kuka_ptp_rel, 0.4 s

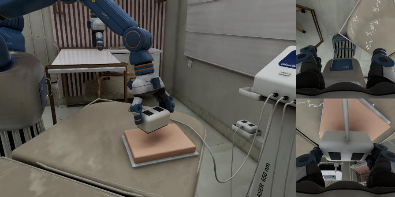R joints 5 60 -47 69 20 36 -63, 561 -509 811, 16 -27 -95, 91 42 3, 96, tips 0 -59 117, 16 59 118, -15 59 118. L joints -44 41 -18 94 -6 56 123, 446 -50 968, 0 0 -100, 0 -100 0, 115, tips 0 72 116, 15 -71 117, -15 -71 117. Torso joints 126. Camera 367 -1048 1061, 29 89 -34, 95 -30 3

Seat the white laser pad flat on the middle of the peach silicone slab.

R: PTP_REL {A1 2.59, A2 6.69, A3 -0.23, A4 -8.21, A5 0.84, A6 2.34, A7 6.01}
R: GRIP(81.3)
L: PTP_REL {A1 -0.01, A2 -0.05, A3 -0.01, A4 0.07, A5 -0.01, A6 -0.04, A7 0.01}
